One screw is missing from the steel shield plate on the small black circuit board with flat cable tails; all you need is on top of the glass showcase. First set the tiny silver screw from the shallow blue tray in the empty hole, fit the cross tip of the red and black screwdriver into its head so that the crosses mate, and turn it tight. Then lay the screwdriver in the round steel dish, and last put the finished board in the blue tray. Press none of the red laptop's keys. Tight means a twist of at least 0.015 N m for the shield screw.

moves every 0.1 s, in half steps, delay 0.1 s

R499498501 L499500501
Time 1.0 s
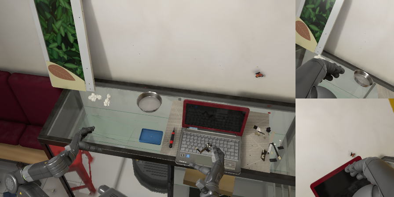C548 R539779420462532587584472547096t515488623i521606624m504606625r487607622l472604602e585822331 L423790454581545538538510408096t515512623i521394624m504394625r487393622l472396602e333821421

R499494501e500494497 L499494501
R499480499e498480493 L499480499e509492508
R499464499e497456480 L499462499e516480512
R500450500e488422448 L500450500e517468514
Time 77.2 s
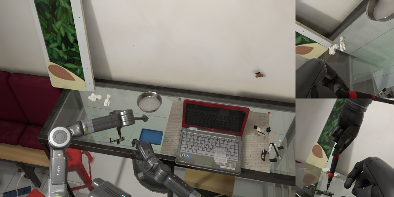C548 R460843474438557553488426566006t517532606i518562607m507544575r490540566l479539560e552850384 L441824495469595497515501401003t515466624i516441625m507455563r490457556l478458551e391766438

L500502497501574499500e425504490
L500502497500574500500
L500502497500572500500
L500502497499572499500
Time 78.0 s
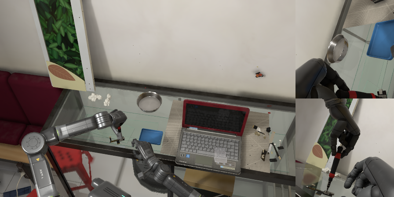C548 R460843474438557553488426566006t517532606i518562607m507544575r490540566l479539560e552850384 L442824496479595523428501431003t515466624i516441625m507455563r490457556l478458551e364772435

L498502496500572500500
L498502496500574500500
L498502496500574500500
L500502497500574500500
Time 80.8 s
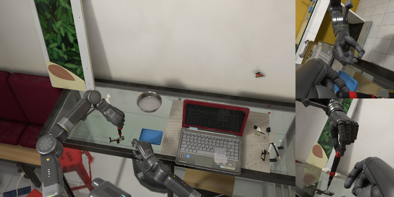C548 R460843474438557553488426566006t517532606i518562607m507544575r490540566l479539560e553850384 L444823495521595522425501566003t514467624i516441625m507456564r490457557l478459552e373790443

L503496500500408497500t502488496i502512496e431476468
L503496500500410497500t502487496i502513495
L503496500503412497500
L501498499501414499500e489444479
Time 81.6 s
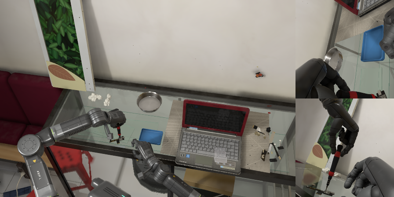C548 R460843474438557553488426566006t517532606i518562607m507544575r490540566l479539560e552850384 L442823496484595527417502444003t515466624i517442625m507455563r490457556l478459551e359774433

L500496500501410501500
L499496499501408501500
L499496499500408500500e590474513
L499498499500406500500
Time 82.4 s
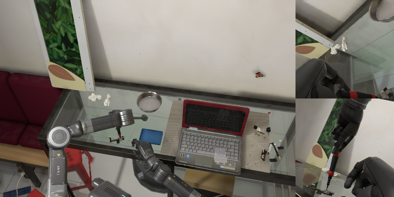C548 R460843474438557553488426566006t517532606i518562607m507544575r490540566l479539560e552850384 L441822495470595493529502404003t515466624i517442625m507455563r490457556l478459551e391764437

L500500494499418501500
L500500494499436501500t503486496i501512496
L497500494500462500500
L496500496500484500500t502491497i500508497l500499500
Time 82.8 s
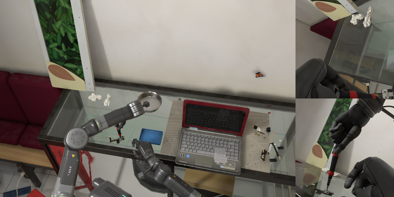C548 R460843474438557553488426566006t517532606i518562607m507544575r490540566l479539560e553850384 L441822494477595479573502432003t515466624i516441625m507455563r490457556l478459551e407769439

L497500497500496500500t501495498i500505498
Lm500501501r500500501l501500501
hold
Lm500501502
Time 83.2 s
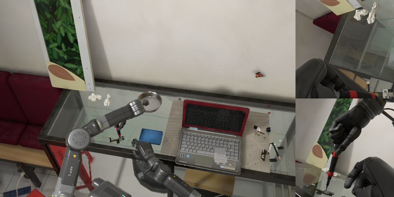C548 R460843474438557553488426566006t517532606i518562607m507544575r490540566l479539560e553850384 L441823494478595478576502435003t516466624i516441625m507456564r490457557l478458552e409770439

hold
hold
L500498497
L503498497
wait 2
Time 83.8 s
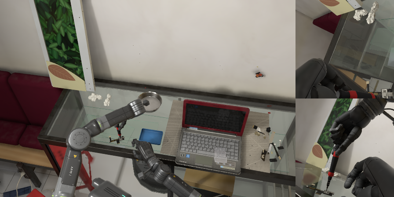C548 R460843474438557553488426566006t517532606i518562607m507544575r490540566l479539560e553850384 L442823494478595478576502435003t516466624i516441625m507456565r490457557l478459552e409771439

L499502499
L497504497
hold
hold
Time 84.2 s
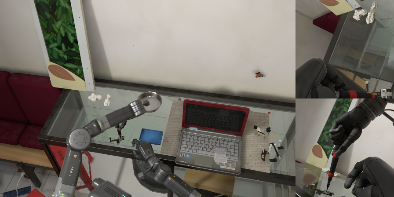C548 R460843474438557553488426566006t517532606i518562607m507544575r490540566l479539560e553850384 L442824494478595478576503435003t516466624i516441625m507456565r490457557l478459552e409771439

Lt500495499r500500501l500500501
L499496499
L499494499
hold
hold
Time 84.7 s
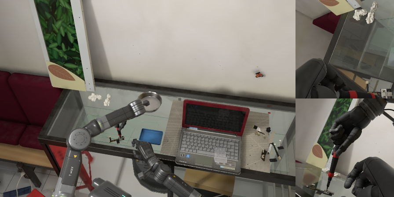C548 R460843474438557553488426566006t517532606i518562607m507544575r490540566l479539560e553850384 L442823494478595478576502435003t516467624i516441625m507456565r490457558l478459553e409771439

hold
hold
L500498497
hold
L500502497
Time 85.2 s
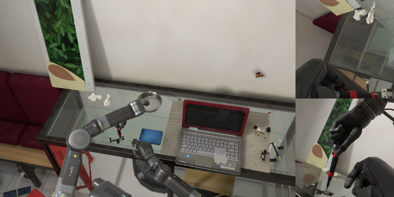C548 R460843474438557553488426566006t517532606i518562607m507544575r490540566l479539560e553850384 L442823494478595478576502435003t516467624i516441625m507456565r490457558l478459553e409771439

hold
hold
hold
L499502499
L499504499e504498498
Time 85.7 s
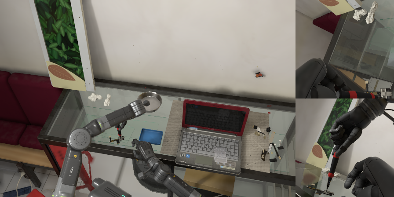C548 R460843474438557553488426566006t517532606i518562607m507544575r490540566l479539560e553850384 L442823494478595478576502435003t515467624i516441625m507456565r490457558l478459553e410771439

hold
L497502497500502500500t500493498i501507498
L497504497500516500500t500491498i501508498m500499499r500500499l500500499
L497502497500534500500t501490497i502510497r500500498
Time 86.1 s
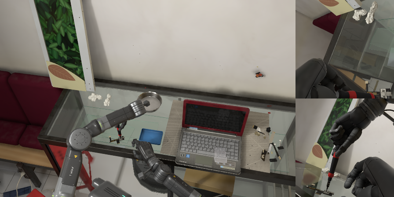C548 R460843474438557553488426566006t517532606i518562607m507544575r490540566l479539560e552850384 L442824494477595478575503434003t515466624i516441625m507456565r490457558l478459553e410770439

L498502496499554499500t501489497i502512497m500499498
L497502497499566499500t501488496i502513496l500500499
L496502496500572500500t501487496i502514495e428474492
L496502496500572500500
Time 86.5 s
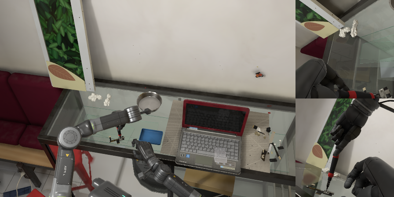C548 R460843474438557553488426566006t517532606i518562607m507544575r490540566l479539560e552850384 L442824494471595488545502411003t515466624i516441625m507455563r490457556l478459551e400767438

L497502494500574500500
L498502496500574497500t502487496
L497502497500574497500e419502490
L497502497500574500500
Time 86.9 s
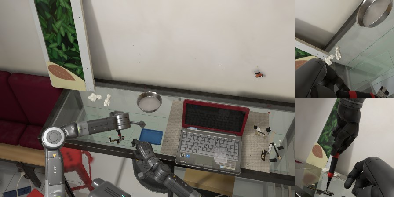C548 R460843474438557553488426566006t517532606i518562607m507544575r490540566l479539560e552850384 L441824494469595504496503400003t515466624i516441625m507455563r490457556l478459551e385764437

L496502496500572500500
L496502496500574500500
L497502497499574499500e430526489
L497502497499574499500
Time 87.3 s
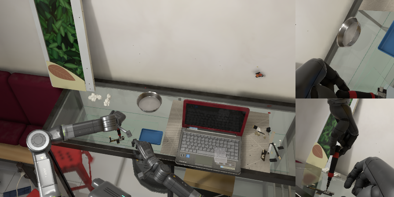C548 R460843474438557553488426566006t517532606i518562607m507544575r490540566l479539560e553850384 L441824495473595517453503412003t515466624i516441625m507455563r490457556l478459551e370767435

L497502497500572500500
L496502499501572499500
L497502500501572499500
L497502500500572500500
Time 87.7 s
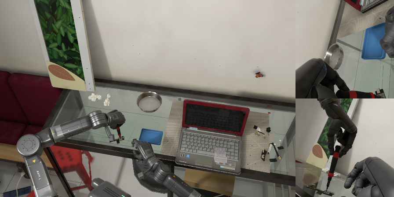C548 R460843474438557553488426566006t517532606i518562607m507544575r490540566l479539560e552850384 L441824495485595528416502446003t515466624i516441625m507455563r490457556l478459551e359773433

L499502499500574500500
L499502499499574499500e500548514
L499502499499574499500
L500502500500574500500
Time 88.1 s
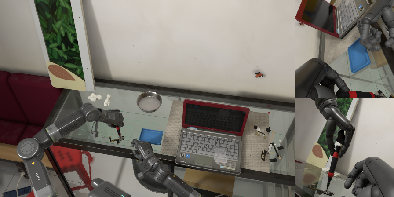C548 R460843474438557553488426566006t517532606i518562607m507544575r490540566l479539560e552850384 L441824496502595532400503499003t515466624i516442625m507455563r490457556l478459551e356783434

L500502500500574500500
L501498499500574500500e558524529
L503498497500572500500
L503498497500572500500
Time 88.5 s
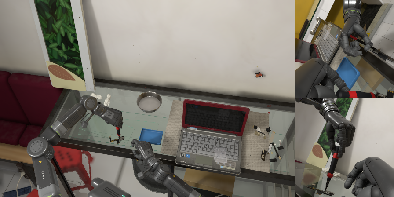C548 R460843474438557553488426566006t517532606i518562607m507544575r490540566l479539560e552850384 L442824496518595526413503549003t515466624i516442625m507455563r490457556l478459551e364790439

L501498499500572500500
L503500500501570501500
L503500500501558501500
L503498497500542503500
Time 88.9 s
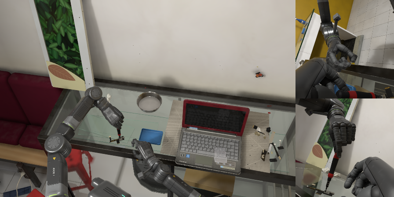C548 R460843474438557553488426566006t517532606i518562607m507544575r490540566l479539560e552850383 L442824496528595517442503581003t515466624i516442625m507455563r490457556l478459551e382791445

L500498497500522503500
L498498496
Lt500489496i502510496r500499499
Lt500493498i501506498
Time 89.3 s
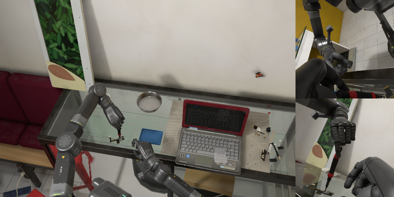C548 R460843474438557553488426566006t517532606i518562607m507544575r490540566l479539560e552850383 L443824496530595511459503591003t515466624i516442625m507455563r490457556l478459551e393790446

Lt500494498i501505499m500500501r500500501l501500500
Ll501500501
Lm500501502
L501500496t500495499
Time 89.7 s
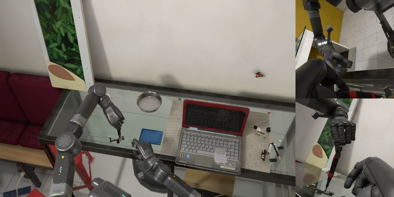C548 R460843474438557553488426566006t517532606i518562607m507544575r490540566l479539560e552850383 L443824496530595511459503591004t515466624i516440625m507455563r490457557l478459551e393790445

L501500496
hold
Lt501493498i501506498r500500501
Lt501494498
Lt501492498i501507498
L500494497t500493498i500506498m500499499r500500499
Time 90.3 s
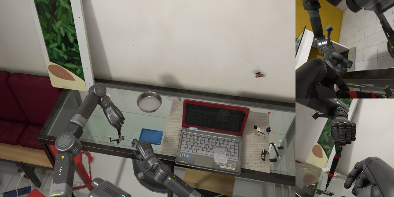C548 R460843474438557553488426566006t517532606i518562607m507544575r490540566l479539560e552850383 L443824496530595511459502591003t515466624i516441625m507456565r490457558l478459552e393790445

L500486497
L500484497t501494498
Lm500500501
L500494497500488500500e479492496
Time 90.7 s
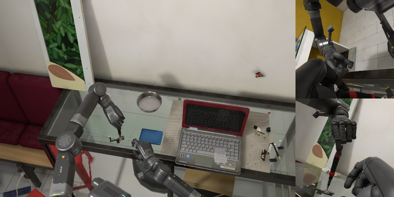C548 R460843474438557553488426566006t517532606i518562607m507544575r490540566l479539560e552850383 L443823496530595511459502591004t515466624i516441625m507455564r490457557l478459552e394789445

L500496497500466500500t500494499r500500501
L497498497500442500500i501506498
L497496497500422500500t500492498i501508498m500500499r499500500
L497496497500410497500t501489497i502510497r500500499
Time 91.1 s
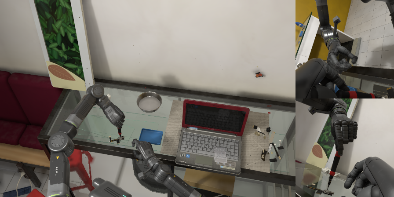C548 R460843474438557553488426566006t517532606i518562607m507544575r490540566l479539560e553850384 L443822496526595517440502580004t515467624i516441625m507455565r490457558l478459552e382789444

L499496499500402497500t501488496i502511496m500500498l500500499e396486465
L500496497501402499500t501487496i502512496r500500499
L501496496501404499500t502486495i502513495r500499499
L503496497501408499500e466440468
